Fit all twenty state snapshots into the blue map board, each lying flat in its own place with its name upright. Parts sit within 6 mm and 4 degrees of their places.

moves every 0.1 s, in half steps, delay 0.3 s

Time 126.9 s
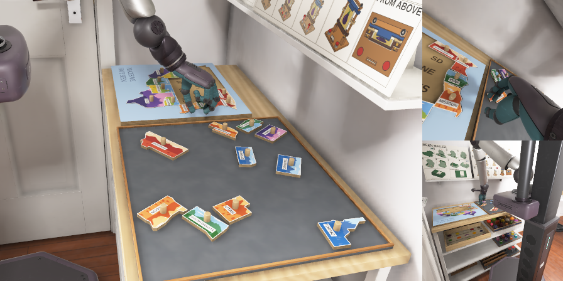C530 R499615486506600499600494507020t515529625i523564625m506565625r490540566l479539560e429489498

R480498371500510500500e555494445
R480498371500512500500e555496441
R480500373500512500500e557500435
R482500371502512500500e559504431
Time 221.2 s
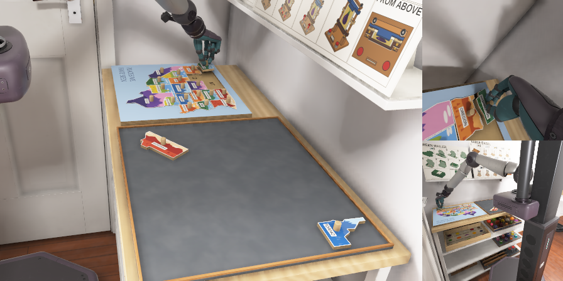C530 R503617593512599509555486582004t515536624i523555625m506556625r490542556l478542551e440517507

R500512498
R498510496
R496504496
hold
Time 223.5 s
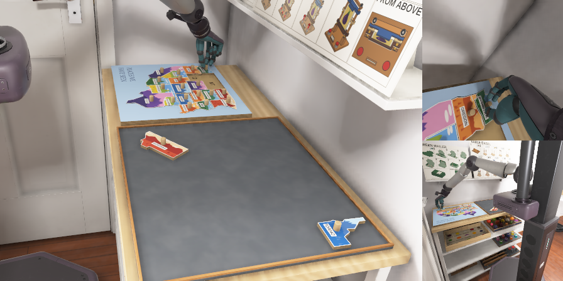C530 R503618593502600503554496584019t515529624i524564625m506564625r490541559l478541553e441522508

R483494405500504500500r500500502
R480496385
R476498377500504500500l500499501
R476498371
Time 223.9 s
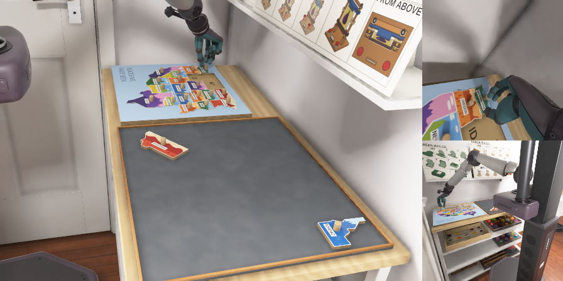C530 R502615584502600503555496583020t515530624i524565625m506565626r490540565l478540558e443510501

R476498371500504500500
R478498369500504500500l501500501
R476498371500504502500
R476498369500504502500
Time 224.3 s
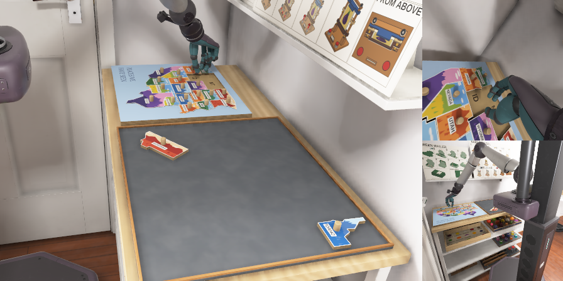C530 R498615563503600503557496582020t515529624i524565625m506565626r490540566l478539559e450497487

R478498369
R478498369500504500500
R478498371500504500500
R476500371500504500500
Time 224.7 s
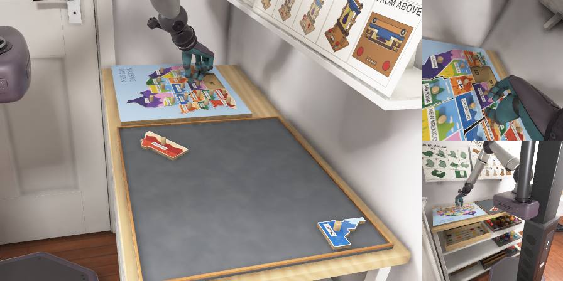C530 R494615540503600504559495580020t515530624i524565625m506564626r490540566l479539560e456491468

R478500371500504500500
R478500371500504500500e510494381
R478500371500504502500
R478498371500504502500
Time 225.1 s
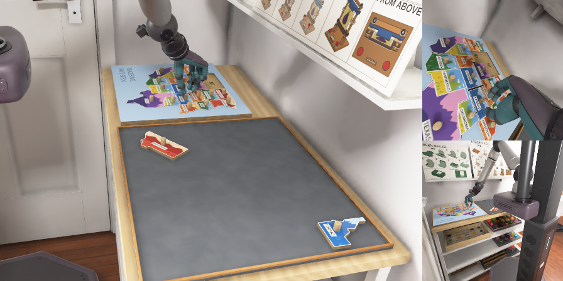C530 R490615518503600504561495579020t515530624i524565625m506564626r490540566l479539560e459487450

R478498371500504500500
R478498377500504500500
R478500387500504500500
R481500397
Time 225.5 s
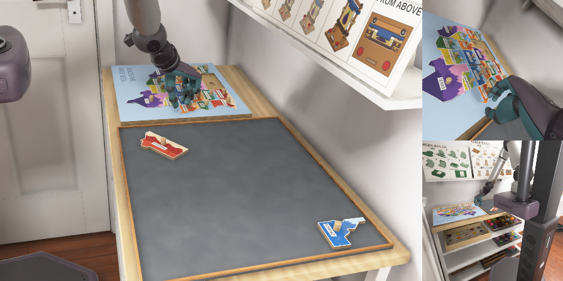C530 R487615498503600504563495578020t515530624i524565625m506564626r490540566l479539560e459487433

R481500409500502500500
R484500419500502500500
R487502431500502500500
R489504442500502500500
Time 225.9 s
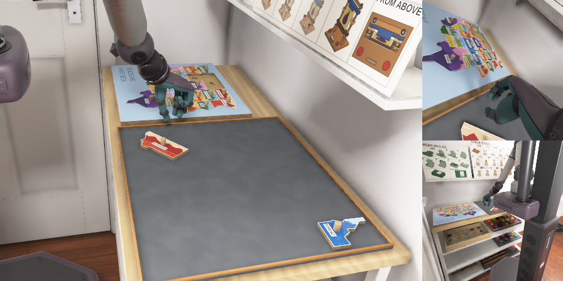C530 R483615475504600504565495576020t515530624i524565625m506564626r490540566l479539560e453487409

R492506452500502500500
R492508464
R495508474
R495506486
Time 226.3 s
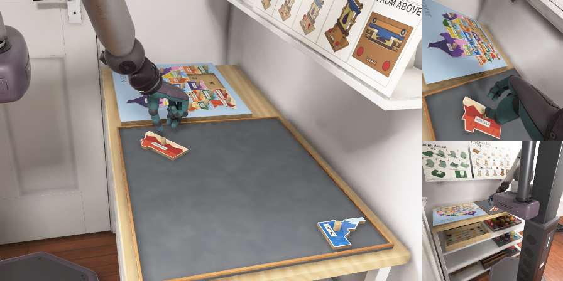C530 R481616463504600504566495575020t515530624i524565625m506564626r490540566l479539560e447489397

hold
hold
R498500500
hold
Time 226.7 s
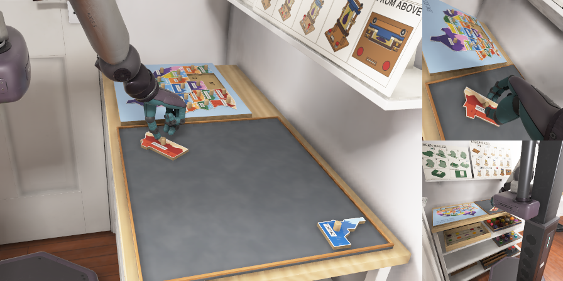C530 R480617459504600504566495575020t515530624i524565625m506564626r490540566l479539560e446491394

hold
hold
R498500502
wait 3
R496508500t500505500i500495500m500494500
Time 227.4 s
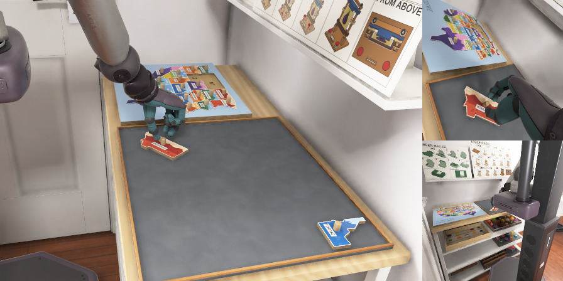C530 R480617459504600504566495575020t515530624i524565625m506564626r490540566l479539560e446491394

R496518500
R496524500i500495500m500494499
R498520500t500504500i500495500m500494499
R498512502t500504500i500495500m500494500
Rt500504500i500494500
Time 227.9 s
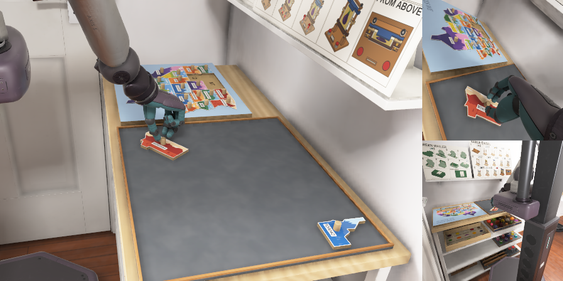C530 R480619459504600504566495575011t515534624i524560625m506559626r490540566l479539560e448493394

R498502500t500503499i500499499m500500499
Rt501507497i499498498m500499498r500500498l500500498
Rt501511496i499496498m499497498r500500497l500500497
R498498500t501509497r500500497
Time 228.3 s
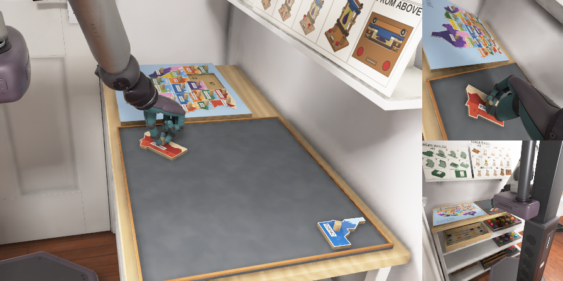C530 R480621460504600504566495575005t515535625i524556626m507554626r490540566l479539560e449494394

R498486500i499494498r500500497l501500497
R498474500t501506498r500500497
R500464504500502500500t501505499i498496499m500498499r500500497l501501498
R502460510r500500497l500500498
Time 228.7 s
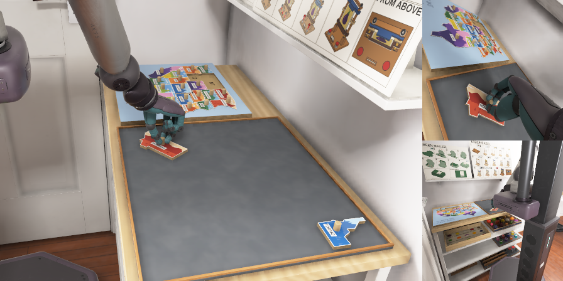C530 R480621460504600504566495575003t515537624i524557626m506554625r490540563l479539557e449494394

R505466526500504500500r500501498l500500498
R510476544500508500500m501499499l500501498
R517488569500512500500
R522494589500516500500r499501499l500501499
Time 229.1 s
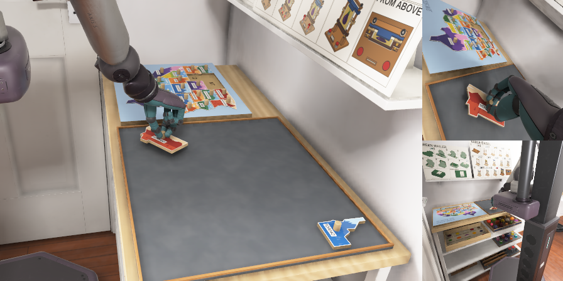C530 R480616460504600504567495574004t515537624i524557626m506554625r490540560l479540554e446489395

R527498605500518500500
R530498615500520500500e535488648
R532498619500522498500e525492651
R532498621500522498500t500507498i499494498r500501499e511496652
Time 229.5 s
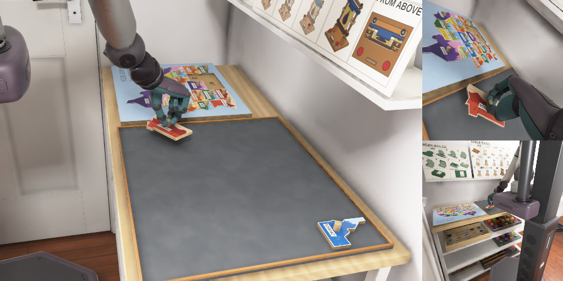C530 R483614473503600504572495569004t515537624i523557626m507554624r490541558l479541552e453484416

R532498621500522498500t500508497m499498499l500501499e499498650
R532498621500522500500t500509497i499493497r500501498e487502647
R532498621500522500500m500497499e477506645
R532498621500522500500e467510644
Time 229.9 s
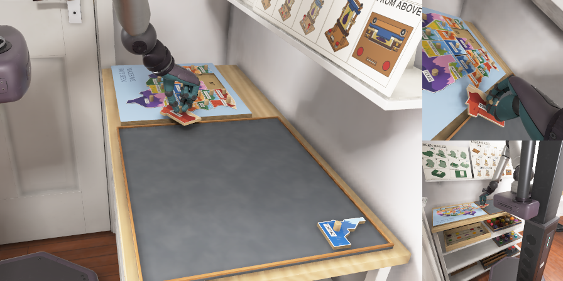C530 R489614493504600503580495559004t515537624i523557626m507554624r490542557l479541552e456483442

R532498621500522498500e455514642
R530498621500522498500e445520643
R530498615500520500500e435526639
R528496611500520500500e428534632
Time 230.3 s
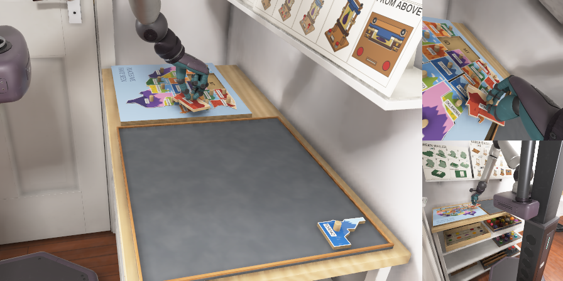C530 R496614515504600502588495548003t514537624i524557625m506554625r490543556l478542551e451484467

R527496607500520498500e445540605
R527496605502518498500e481546565
R525496595502518498500e514548531
R522500585500516500500e527550517
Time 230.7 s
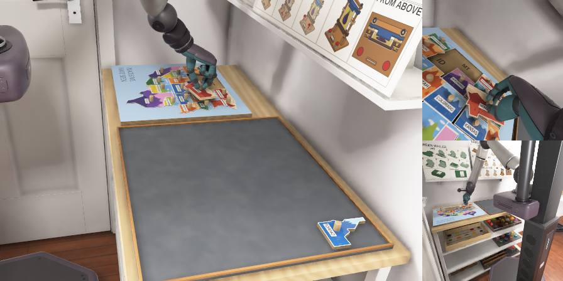C530 R501614535504600501593496537003t514537624i524557625m506554625r490543556l478542551e440490490

R520500575500516500500e525550515
R517500567500512500500e519550519
R515504555500510500500
R512510545500508500500t502509498
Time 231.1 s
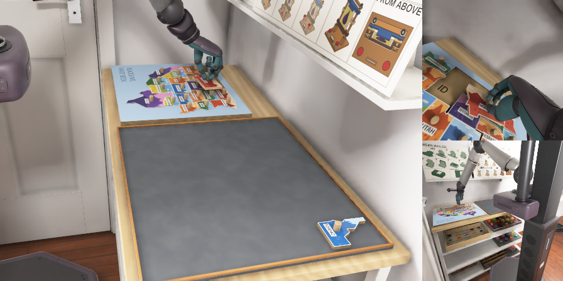C530 R506614552505600501596495527003t514537624i524557625m506554625r490543556l478542551e443498495

R508514534502508500500
R505516524
R503512514
R500510504t501508497
